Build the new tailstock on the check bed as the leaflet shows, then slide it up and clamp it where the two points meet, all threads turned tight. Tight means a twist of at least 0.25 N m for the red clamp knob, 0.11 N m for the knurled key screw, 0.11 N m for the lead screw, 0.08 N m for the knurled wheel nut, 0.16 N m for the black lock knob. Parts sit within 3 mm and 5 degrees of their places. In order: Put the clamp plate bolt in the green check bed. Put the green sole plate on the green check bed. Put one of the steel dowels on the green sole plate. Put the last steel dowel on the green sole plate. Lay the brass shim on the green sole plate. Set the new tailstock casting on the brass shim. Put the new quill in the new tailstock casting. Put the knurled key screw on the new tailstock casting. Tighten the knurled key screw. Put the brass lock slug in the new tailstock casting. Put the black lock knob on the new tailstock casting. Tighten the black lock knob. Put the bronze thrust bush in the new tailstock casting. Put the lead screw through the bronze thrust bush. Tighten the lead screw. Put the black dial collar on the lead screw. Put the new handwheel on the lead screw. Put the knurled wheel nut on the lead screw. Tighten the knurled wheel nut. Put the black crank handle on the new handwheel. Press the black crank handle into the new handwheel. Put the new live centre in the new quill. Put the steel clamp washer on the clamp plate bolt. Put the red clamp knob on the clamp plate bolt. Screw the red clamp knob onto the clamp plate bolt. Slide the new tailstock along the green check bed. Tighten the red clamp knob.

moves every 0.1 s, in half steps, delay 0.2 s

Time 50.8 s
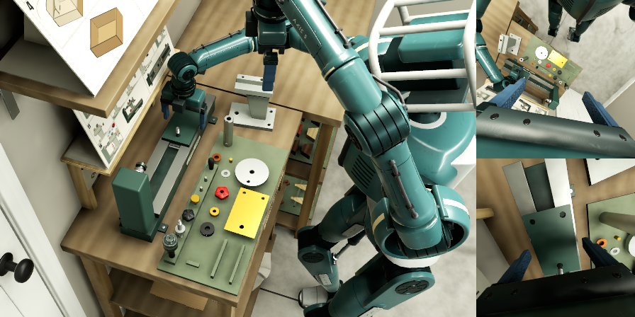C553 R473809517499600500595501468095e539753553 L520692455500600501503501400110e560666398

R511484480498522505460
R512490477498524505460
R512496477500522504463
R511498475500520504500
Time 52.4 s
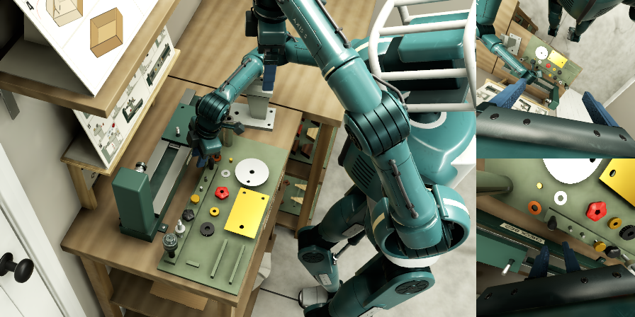C553 R484812480480598500532506406027e537762545 L520692455500600500503500400110e560666398

R508516459491530509500
R503506483
hold
R500500500499500498500
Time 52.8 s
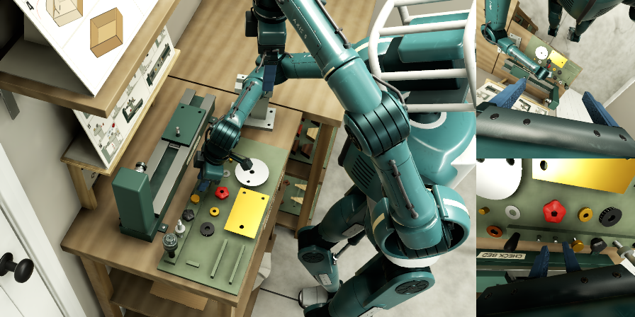C553 R487817467472596500502500400027e535770535 L520692455500600501503501400110e560666398

hold
R500500500500500500500
R498504501
R500512500
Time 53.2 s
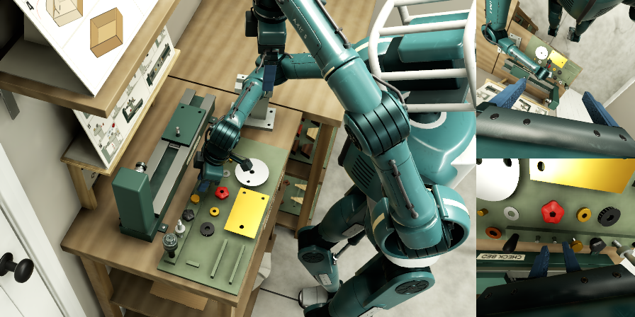C553 R487817467473596499502500400027e535771535 L520692455500600501503501400110e560666398

R500520500
R501522502
R499520503
R502524504501502497500
